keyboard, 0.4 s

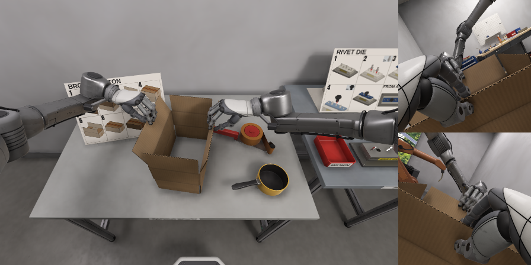R 53 547 457, -58 81 -8, -81 -57 13, 6, tips 17 39 133, 25 61 136, 5 60 136, -11 60 130. L -186 545 482, 53 81 -26, -81 58 14, 0, tips 18 -45 133, 24 -58 134, 4 -59 135, -11 -59 131. Base. Head 0 52. Camera 1589, 0 79 62, 100 0 0

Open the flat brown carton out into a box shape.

R> z39 thumb -2 -14 0 index -1 20 -3 middle 1 21 -2 ring 0 24 1 L> thumb 0 -1 0 index 0 1 -1 middle 0 1 0 ring -1 1 0
